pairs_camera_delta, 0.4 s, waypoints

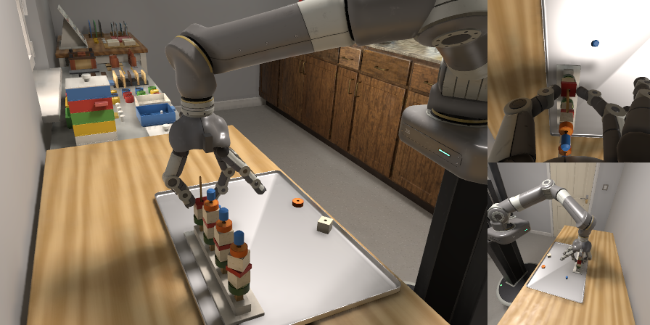R -86 65 793, -1 90 43, 93 -16 34, 28, tips 0 -27 176, 30 117 163, 0 24 178, -30 117 163. Base. Camera 519, 1 -90 -44

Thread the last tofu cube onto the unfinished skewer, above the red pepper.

position x=-1 y=-3 z=-2 rotation rx=+0.0 ry=-0.1 rz=+0.1 grip=+7 thumb thumb_x=+0 thumb_y=-3 thumb_z=+0 index index_x=+0 index_y=+5 index_z=-4 middle middle_x=+0 middle_y=+3 middle_z=+0 ring ring_x=+0 ring_y=+6 ring_z=-5 | base forward=+0 left=+0 turn_left=+0.0
